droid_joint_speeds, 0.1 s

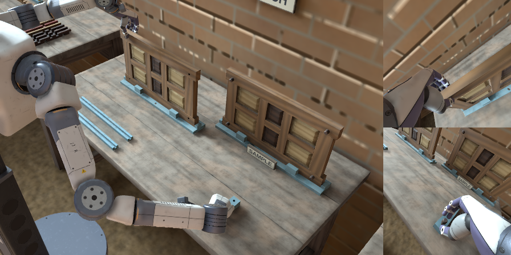R joints -40 45 48 67 106 -69 -72, 218 -658 52, 7 21 -98, 98 14 10, 23, tips 15 28 124, 24 66 125, 6 65 125, -10 40 66, -21 39 60. L joints 74 18 -65 72 50 -73 35, 702 53 284, -3 -1 -100, -97 24 3, 20, tips 15 -28 124, 21 -63 125, 3 -63 125, -12 -63 121, -28 -62 109. Torso joints 740. Base. Camera -447 -1008 1098, 63 41 -66, 55 -84 1

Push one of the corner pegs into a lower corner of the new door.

[0.01, 0.00, -0.01, -0.02, 0.00, 0.00, -0.01, 0.76, 0.000, 0.000, 0.000, 0.000, 0.000, 0.000, 0.000, 0.000, 0.000, 0.000, 0.000, 0.000, 0.000, 0.000, 0.000, 0.00, -0.01, 0.00, -0.01, 0.00, 0.00, 0.00, 0.95, 0.000, 0.000, 0.000, 0.000, 0.000, 0.000, 0.000, 0.000, 0.000, 0.000, 0.000, 0.000, 0.000, 0.000, 0.000, 0.000, 0.000, -0.001, -0.01]
